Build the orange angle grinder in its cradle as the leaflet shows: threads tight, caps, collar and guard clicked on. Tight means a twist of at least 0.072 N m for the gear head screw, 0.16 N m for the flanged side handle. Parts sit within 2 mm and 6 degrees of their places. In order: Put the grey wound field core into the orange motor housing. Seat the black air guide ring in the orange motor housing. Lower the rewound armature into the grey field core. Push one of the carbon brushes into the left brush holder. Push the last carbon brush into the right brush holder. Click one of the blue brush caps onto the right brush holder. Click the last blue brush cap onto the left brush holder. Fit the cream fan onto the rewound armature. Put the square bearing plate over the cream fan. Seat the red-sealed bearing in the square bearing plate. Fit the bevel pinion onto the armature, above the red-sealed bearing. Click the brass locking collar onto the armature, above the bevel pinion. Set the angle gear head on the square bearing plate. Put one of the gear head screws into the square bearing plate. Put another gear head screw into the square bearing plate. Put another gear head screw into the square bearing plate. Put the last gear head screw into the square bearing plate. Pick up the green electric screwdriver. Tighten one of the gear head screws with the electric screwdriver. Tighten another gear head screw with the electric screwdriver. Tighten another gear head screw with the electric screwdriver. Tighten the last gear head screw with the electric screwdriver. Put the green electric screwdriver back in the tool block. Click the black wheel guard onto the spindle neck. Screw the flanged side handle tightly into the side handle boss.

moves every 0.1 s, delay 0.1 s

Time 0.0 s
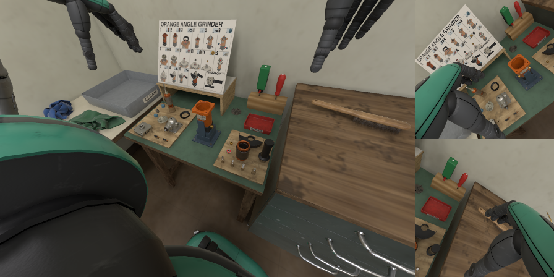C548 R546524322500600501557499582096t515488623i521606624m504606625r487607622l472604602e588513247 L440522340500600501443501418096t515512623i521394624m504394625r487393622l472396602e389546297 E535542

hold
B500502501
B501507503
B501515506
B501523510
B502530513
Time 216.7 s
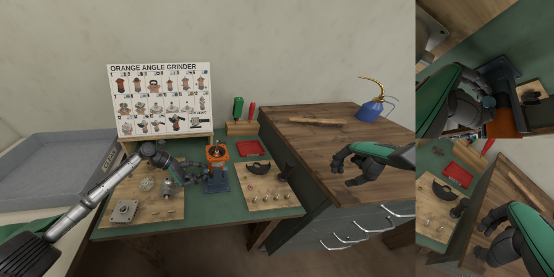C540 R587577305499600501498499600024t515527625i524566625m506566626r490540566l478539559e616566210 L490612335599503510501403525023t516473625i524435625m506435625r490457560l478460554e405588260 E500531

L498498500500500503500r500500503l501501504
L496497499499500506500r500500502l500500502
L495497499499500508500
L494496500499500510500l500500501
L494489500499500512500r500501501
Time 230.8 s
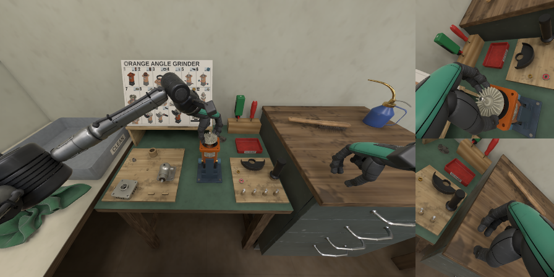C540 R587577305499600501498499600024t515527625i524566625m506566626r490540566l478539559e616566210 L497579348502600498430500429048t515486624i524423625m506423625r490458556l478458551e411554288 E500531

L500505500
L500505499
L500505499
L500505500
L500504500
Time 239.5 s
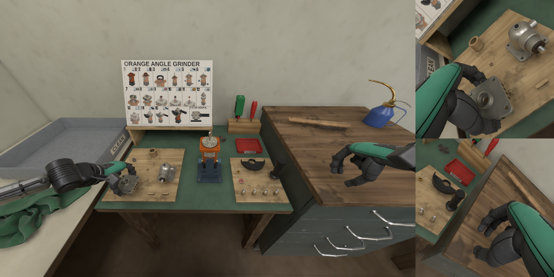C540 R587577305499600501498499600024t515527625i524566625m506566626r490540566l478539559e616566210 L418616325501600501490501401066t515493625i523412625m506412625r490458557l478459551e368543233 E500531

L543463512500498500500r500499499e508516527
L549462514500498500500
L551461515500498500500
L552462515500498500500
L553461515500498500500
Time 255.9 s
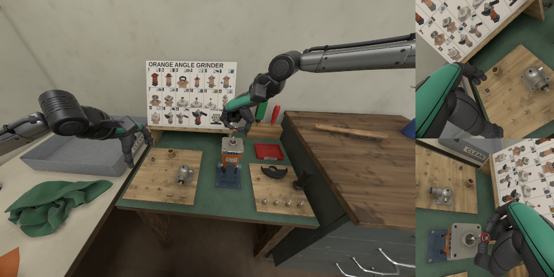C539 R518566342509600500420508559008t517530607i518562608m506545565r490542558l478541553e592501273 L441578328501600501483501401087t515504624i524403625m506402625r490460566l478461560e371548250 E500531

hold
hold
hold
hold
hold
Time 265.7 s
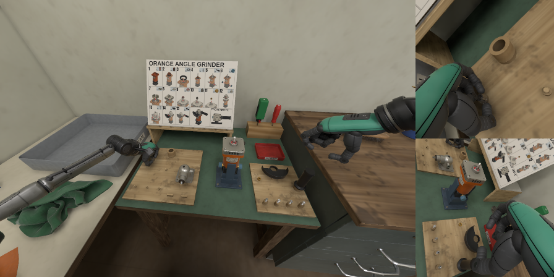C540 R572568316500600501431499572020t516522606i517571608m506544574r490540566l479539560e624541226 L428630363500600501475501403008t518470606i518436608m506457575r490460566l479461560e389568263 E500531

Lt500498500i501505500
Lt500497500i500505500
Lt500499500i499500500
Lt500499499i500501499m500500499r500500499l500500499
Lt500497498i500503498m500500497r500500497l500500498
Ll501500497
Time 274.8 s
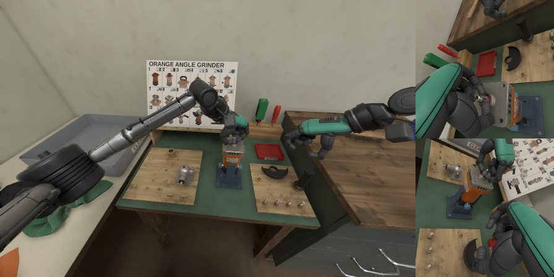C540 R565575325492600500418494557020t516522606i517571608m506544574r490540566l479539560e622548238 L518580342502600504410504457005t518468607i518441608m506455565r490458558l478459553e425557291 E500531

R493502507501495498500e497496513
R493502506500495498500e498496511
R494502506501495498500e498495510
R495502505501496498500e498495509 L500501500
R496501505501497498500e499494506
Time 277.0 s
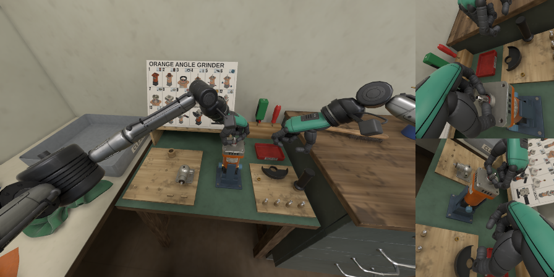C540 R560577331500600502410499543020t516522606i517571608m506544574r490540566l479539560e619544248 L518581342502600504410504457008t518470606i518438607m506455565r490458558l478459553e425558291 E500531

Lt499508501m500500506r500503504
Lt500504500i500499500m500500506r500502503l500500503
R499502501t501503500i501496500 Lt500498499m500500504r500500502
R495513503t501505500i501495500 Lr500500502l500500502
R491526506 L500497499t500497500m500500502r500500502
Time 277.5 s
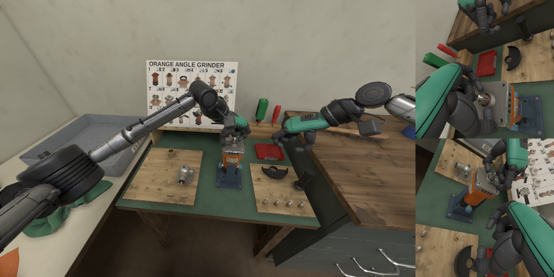C540 R559578331500600502410499543018t517524607i517569608m506544574r490540566l479539560e619544249 L518581342502600504410504457018t517476606i517431607m506456573r490461563l478460557e425558291 E500531

R488541508t500499500i500499500 L500487500m500500502r500500502
R487552508t500500499i500497499m500500499r500500499l500500499 L498475499500499500500m500500502
R487559508t500499500i500499500m500500501r500500501l501500500 L489470497500495500500m500500501r500499501l501501501
R488560507i500498500e490519511 L477473494500490500500r500499501
R490556506500500499500t500503499i500497499m500500498r500500499l500501499e490518510 L459486490499482500500m500500499
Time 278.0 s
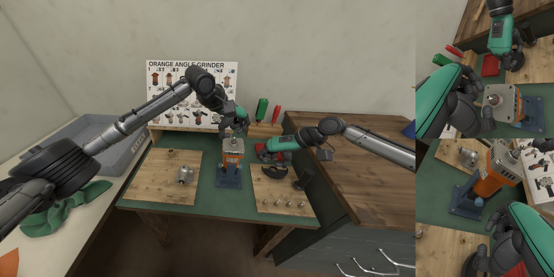C540 R553604335500600501410499543014t517526606i518566608m506544574r490540566l479539559e616552253 L514571341502600504412504452015t517474607i517431607m506456575r490460565l478461559e424554292 E500531

R492548505t500501500i500499500m500499500r499500500l500501500e491517508 L446499486498476499500r500500501
R495536502t500501500i500502500m500500501e493513504 L440508485498474499500e449505475
R498525500r500500501l500500501 L440511485498474500500e451502471
R500512500 L441513484498474501500
L443515484498475501500
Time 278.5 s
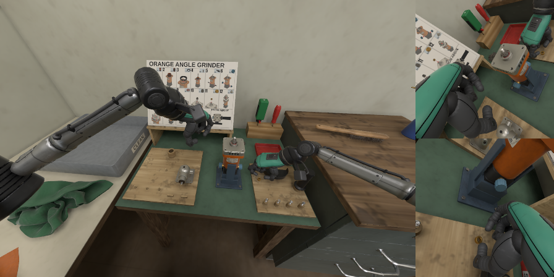C540 R550625337501600500410500543013t517527606i518566608m506544575r490540566l479540560e612560256 L486572333502600502441503419015t517474606i517431607m506456574r490460566l479461559e401555281 E500531

L449514487498478501500
L457513489498481501500
L468510492499486501500
L478506495499491500500
L489502497499495500500
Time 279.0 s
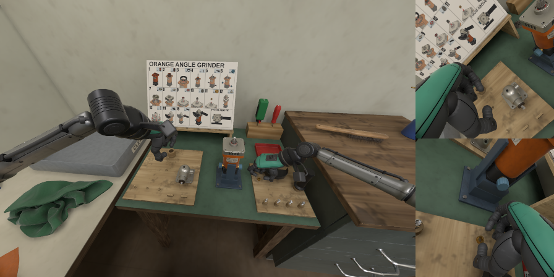C540 R550625337501600501410500543013t517528606i518566608m506544575r490540566l479539560e612560257 L463578327501600501471501404015t517474606i517431607m506456574r490460566l479461559e384555265 E500531

L497501499
hold
hold
hold
hold
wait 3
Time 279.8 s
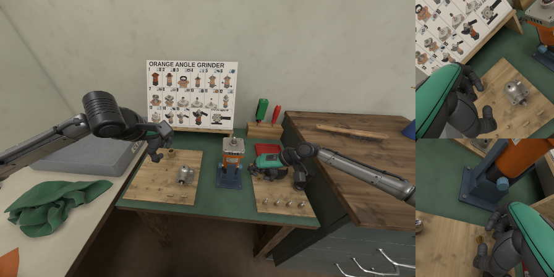C540 R550625337501600501410500543013t517528606i518566608m506544575r490540566l479539560e611560257 L461579326501600500474500403015t517474606i517431607m506456574r490460566l479461559e382555263 E500531

R499500500500499500500
R499500500500498501500
R500500501
R500501501500498500500
R500501500
R500501500500498500500
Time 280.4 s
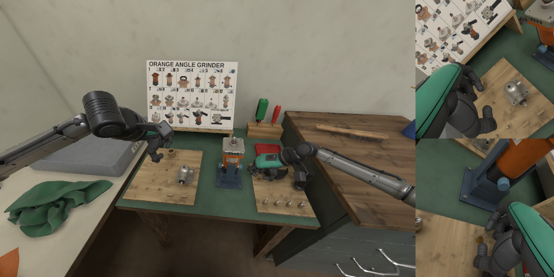C540 R550625338500600501408499540013t517528606i518566608m506544575r490540566l479539560e611560257 L461579326501600500474501403015t517474606i517431607m506456574r490460566l479461559e382555263 E500531

hold
R500501500500498500500
hold
R500501500501499500500
R500502500501499500500
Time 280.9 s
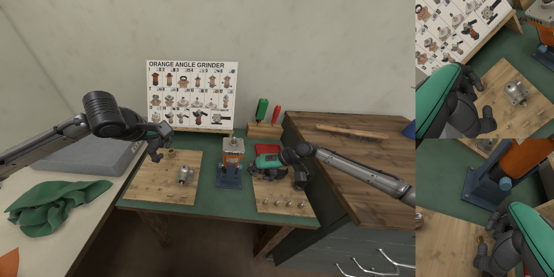C540 R550626338500600501407499538013t517528606i518566608m506544575r490540566l479539560e610561258 L461579326501600500474500403015t517474606i517431607m506456574r490460566l479461559e382555263 E500531

R500504500500499500500
R499505500
R499505500
R500504500
R501504499
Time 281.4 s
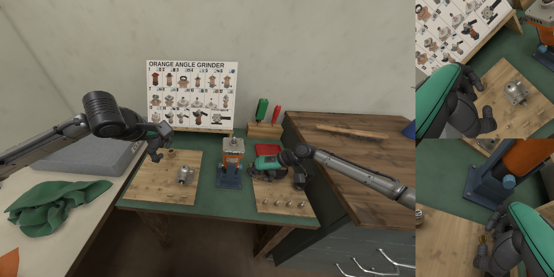C540 R550628338500600501407499536013t517528606i518566608m506544575r490540566l479539560e610562258 L461579326501600500474500403015t517474606i517431607m506456574r490460566l479461559e382555263 E500531

R500503499
R500502500
hold
hold
Rt500503500i500497500
Rt500505500i500496500
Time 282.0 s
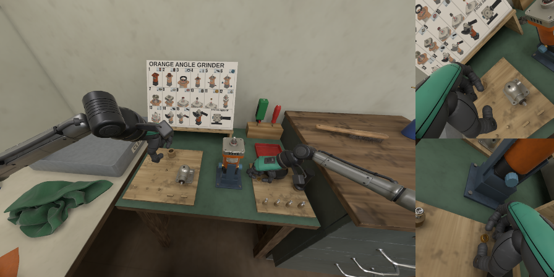C540 R550629338500600501407499537013t517528606i518566607m506544575r490540566l479539560e609563258 L461579326501600500474501403015t517474606i517431607m506456574r490460566l479461559e382555263 E500531

Ri500496500
Ri500496500
Ri500496500
Rt500502500i500496500
Rt500502500i500495500
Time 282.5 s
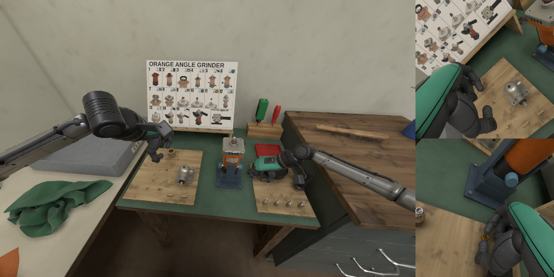C540 R550629338500600501407499537004t517533606i518560608m506544575r490540566l479539560e610562258 L461579326501600500474501403015t517474606i517431607m506456574r490460566l479461559e382555263 E500531

Ri500500501
Rt500500499i500499499m500500499r500500499l500500499
Rt501502498i501497498m500500497r500500497l500500497
Rl501500497
Rt501504499m500500497r500500497
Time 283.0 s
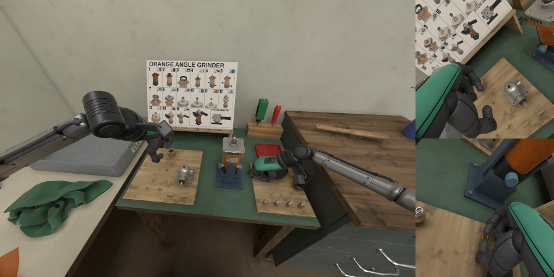C540 R550629338500600501407499537003t517534606i519558607m506544573r490540564l478540558e609562258 L461579326501600500474500403015t517474606i517431607m506456574r490460566l479461559e382555263 E500531

Ri500497499m500500497r500500497l501501498
Rm500500497r500500497l500500498
Ri500496499m500500497r500500497l500500498
R500499500m500500497l500500498
R500494500
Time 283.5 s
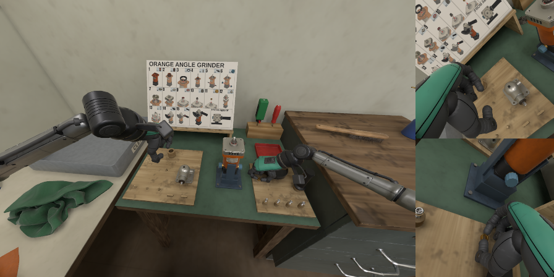C540 R550629338500600501407499537002t518534606i518558608m506544568r490540560l479540554e610562258 L461579326501600500474501403015t517474606i517431607m506456574r490460566l479461559e382555263 E500531

R500490499m500500497r500501498l500501498
R500492499
hold
R500499500m500501499r499502499
hold
R500497500
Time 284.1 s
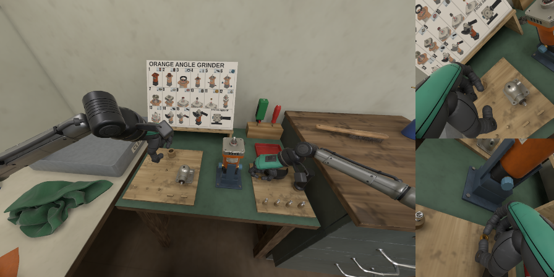C540 R550626338500600501407499537002t518534606i518558608m506545564r490542557l478541552e610561258 L461579326501600500474500403015t517474606i517431607m506456574r490460566l479461559e382555263 E500531

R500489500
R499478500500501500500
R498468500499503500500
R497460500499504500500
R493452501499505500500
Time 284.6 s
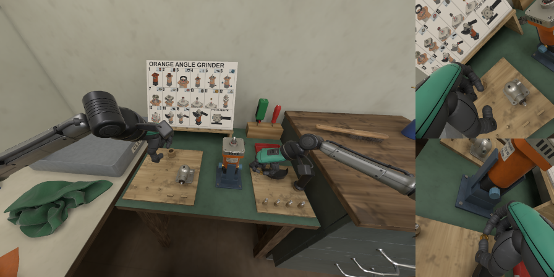C540 R549616338500600501408499539003t518534606i518558608m506545564r490542557l478541552e612559257 L461579326501600500474500403015t517474606i517431607m506456574r490460566l479461559e382555263 E500531

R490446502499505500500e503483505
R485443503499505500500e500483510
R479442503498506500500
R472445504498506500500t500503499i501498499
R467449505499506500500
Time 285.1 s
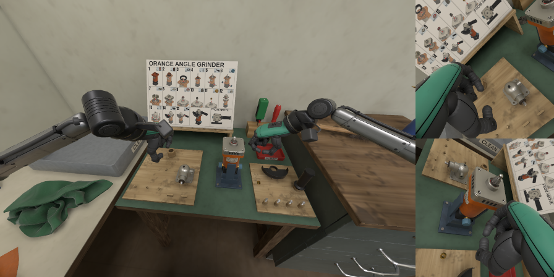C540 R541586339500600499413500549000t518537605i519555606m506545564r490542557l478541552e612550261 L461578326501600500474501403015t517474606i517431607m506456574r490460566l479461559e382554263 E500531

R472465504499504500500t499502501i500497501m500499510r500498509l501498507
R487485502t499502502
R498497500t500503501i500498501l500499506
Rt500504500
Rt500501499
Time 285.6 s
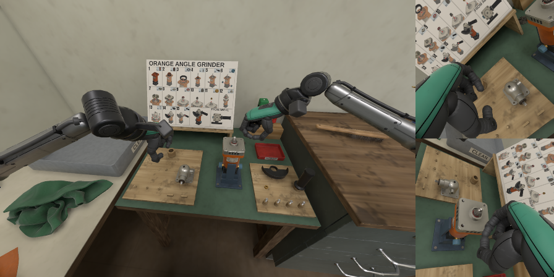C540 R532574340500600498415501553000t518540606i519552608m507544573r490540566l479539559e607548269 L461578326501600500474500403015t517474606i517431607m506456574r490460566l479461559e382554263 E500531

Rt500501499i500497499m500500498r500500498l500500498
Rl501500498
R506506496500496500500t500500499i500500499
R515514491501491500500t500494501i499508500m500500501r501500500l501500500
R522525488501487500500t500489502i498513500m500500502r500500502l500500502
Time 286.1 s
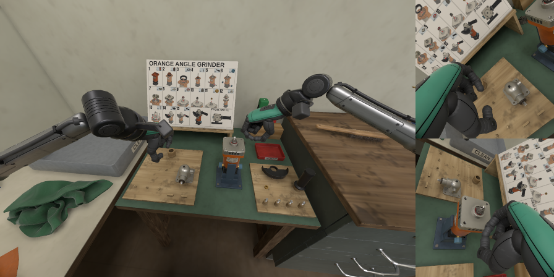C540 R534576338500600498413501549000t517539606i519552608m507544572r490540564l479539558e608548268 L461578326501600500474501403015t517474606i517431607m506456574r490460566l479461559e382554263 E500531

R524536486501484500500t500489500i498512500
R525546485500482500500i499507500
R525552486500481500500
R524554487501481501500
R521555488501480500500
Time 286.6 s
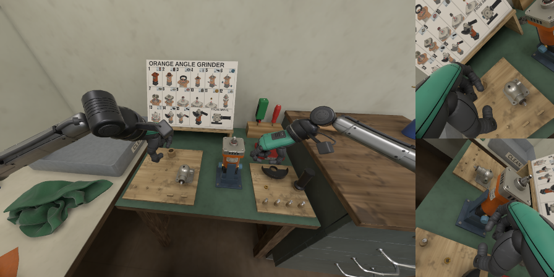C540 R547599332500600500402500519012t517528606i517566608m507544574r490540566l479539560e613553258 L461578326501600500474501403015t517474606i517431607m506456574r490460566l479461559e382554263 E500531

R516551490501482500500e497512499
R511544493501485500500e494511503
R506534497501490500500e494510504
R502524498501495499500
R501514499500498499500
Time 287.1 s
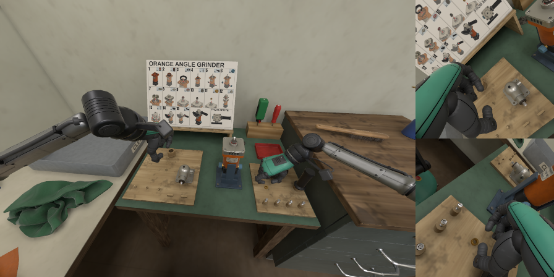C540 R554622328499600501400500493012t517528606i517566608m507544574r490540566l479539560e611559257 L461578326501600500474501403015t517474606i517431607m506456574r490460566l479461559e382554263 E500531

hold
hold
hold
R500501500
R501503501
R501505501
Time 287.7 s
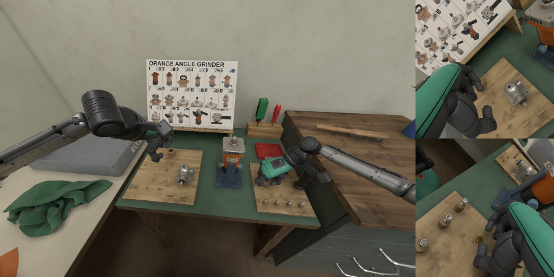C540 R554625328500600501400500492012t517528606i517566608m507544574r490540566l479539560e610561258 L461578326501600500474501403015t517474606i517431607m506456574r490460566l479461559e382554263 E500531

R501505500
R500505500
R500505500
R500505500
R500504500
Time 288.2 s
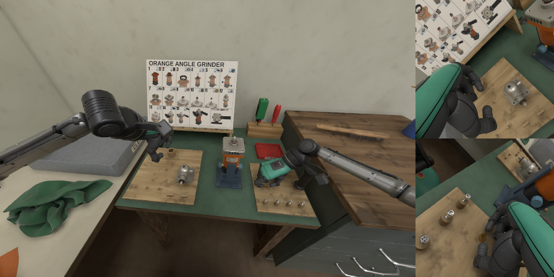C540 R554628328500600501400500492012t517528606i517566608m507544574r490540566l479539560e610562258 L461578326501600500474501403015t517474606i517431607m506456574r490460566l479461559e382554263 E500531

R500503500
hold
R500501499
R500502499t500501500i500498500
Rt500505500i500495500
R500500500
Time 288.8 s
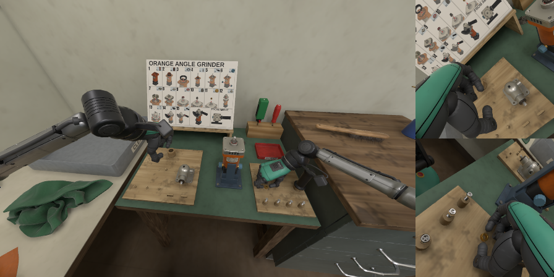C540 R554629328500600501400500492012t517528606i517565607m507544574r490540566l479539560e609563258 L461578326501600500474501403015t517474606i517431607m506456574r490460566l479461559e382554263 E500531

Ri500496500
Rt500502500i500496500
Ri500496500
Rt500502500i500496500
Rt500499500i500499500
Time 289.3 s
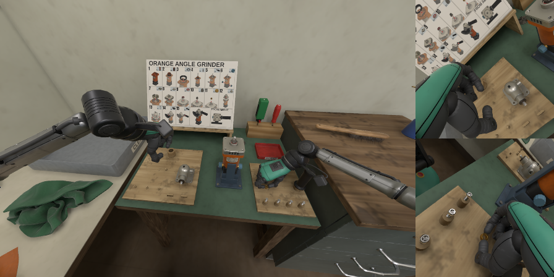C540 R554629328500600501400500492004t517533606i518559607m507544574r490540566l479539560e609563258 L461578326501600500474501403015t517474606i517431607m506456574r490460566l479461559e382554263 E500531

Rt500500499m500500499r500500498l500500498
R500499500t500502499i500498499m500500497r500500497
R500497500r500500497l501500497
R500495500m500500497r500501498l501501498
R500495500r500501498
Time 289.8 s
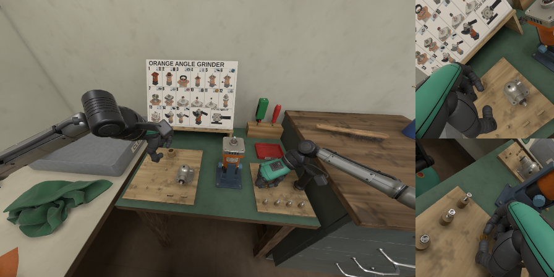C540 R554628328500600501400500492003t517533606i518558607m507544571r490540563l479539557e609562258 L461578326501600500474500403015t517474606i517431607m506456574r490460566l479461559e382554263 E500531

R500496499
Rl500500499
R500499500
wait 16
R500498500
R500490500500501500500
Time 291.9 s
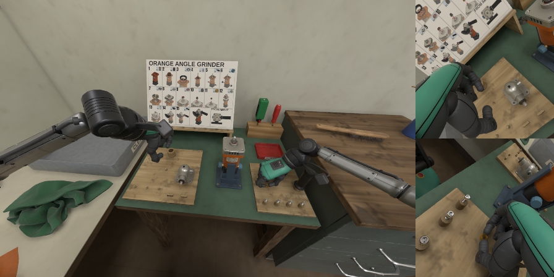C540 R554627328500600501400500492003t517534606i518558608m507544569r490541562l479540556e610562258 L461578326501600500474501403015t517474606i517431607m506456574r490460566l479461559e382554263 E500531

R499481500500503500500
R498472500500504500500
R497466500500505500500
R495458502500507500500
R492452503500508500500
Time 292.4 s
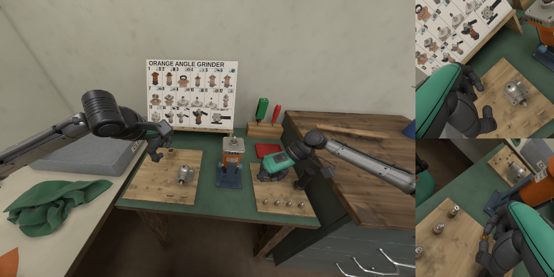C540 R553616328500600501400500498003t517534606i518558608m507544569r490541562l479540556e612558256 L461578326501600500474500403015t517474606i517431607m506456574r490460566l479461559e382554263 E500531

R487447505500508500500
R481446507500509500500e499485510
R475446509500509500500
R470449511500509500500
R466455513500509500500
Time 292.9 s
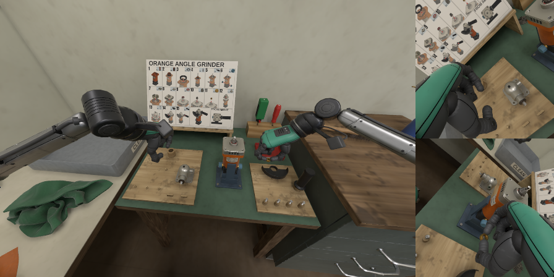C540 R545588331501600502401501514003t517534606i518558608m507544569r490541562l479540556e612551260 L461578326501600500474500403015t517474606i517431607m506456574r490460566l479461559e382554263 E500531

R463460514500509500500
R462469514500509500500
R463478514500508500500
R467490513500506500500
R472500511501505500500e484497516
